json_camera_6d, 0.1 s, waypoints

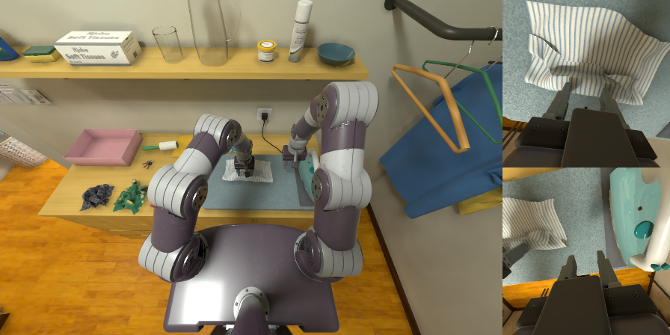R 182 -10 794, 0 53 85, 100 0 0, 40. L -31 28 884, 0 54 84, 100 0 0, 56. Base. Head 0 57. Camera 1725, 0 -54 -84
{"right": {"position": [0.182, -0.010, 0.794], "rotation": [-0.001, -0.846, 0.534, 1.000, -0.002, -0.001], "gripper": 0.040}, "left": {"position": [-0.031, 0.028, 0.884], "rotation": [0.004, -0.842, 0.539, 1.000, 0.002, -0.004], "gripper": 0.056}, "base": [0.000, 0.000, 0.000], "head": [0.001, 1.000]}

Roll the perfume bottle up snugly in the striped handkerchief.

{"right": {"position": [0.183, -0.010, 0.794], "rotation": [-0.001, -0.841, 0.540, 1.000, -0.002, -0.001], "gripper": 0.040}, "left": {"position": [-0.032, 0.026, 0.878], "rotation": [0.048, -0.841, 0.539, 0.999, 0.039, -0.027], "gripper": 0.076}, "base": [0.000, -0.001, 0.000], "head": [0.003, 0.997]}
